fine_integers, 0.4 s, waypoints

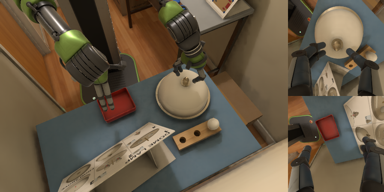R 561 80 271, 0 0 -100, 100 0 0, 126, tips 0 -75 146, 12 74 147, -12 74 147. L 521 392 174, -5 -5 -100, 73 68 -7, 52, tips 0 35 145, 12 -34 146, -12 -34 146. Base. Camera 933 168 868, -46 5 -89, 20 98 -5
56145,7965,27141,22213,22216,-48,12610,0,-7485,14559,1152,7362,14674,-1151,7362,14674,52069,39193,17441,-12339,-28574,1051,5173,0,3516,14538,1152,-3367,14631,-1152,-3367,14631,0,0,0

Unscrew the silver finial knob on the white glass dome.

56154,7981,27143,22218,22221,-57,12610,0,-7483,14560,1152,7360,14675,-1151,7360,14675,52133,39262,14665,-12343,-28600,1017,5181,0,3519,14492,1152,-3376,14624,-1151,-3376,14624,16,-8,-2
